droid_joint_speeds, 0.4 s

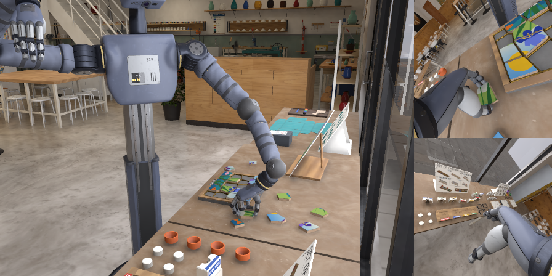R joints 109 69 -67 108 -94 98 -142, 479 -340 638, 0 0 -100, 100 0 0, 96, tips 15 -12 123, 21 106 124, 4 106 125, -13 107 122, -28 104 102. L joints 36 36 -58 48 -85 78 56, 441 304 16, 0 0 -100, 49 87 0, 52, tips 15 -13 124, 24 -80 126, 6 -79 125, -10 -40 61, -21 -40 55. Torso joints 913. Camera 1532 -256 696, -90 33 -29, 35 94 -1

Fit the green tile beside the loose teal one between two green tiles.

[0.00, 0.00, 0.00, 0.01, 0.00, 0.00, 0.01, 0.00, 0.000, 0.000, 0.000, 0.000, 0.000, 0.000, 0.000, 0.000, 0.000, 0.000, 0.000, 0.000, 0.000, 0.000, 0.000, -0.05, 0.14, 0.03, 0.25, 0.03, -0.03, 0.17, 0.62, 0.000, 0.000, 0.000, 0.000, 0.000, 0.000, 0.000, 0.000, 0.000, 0.000, -0.002, -0.005, -0.001, -0.003, -0.006, 0.000]
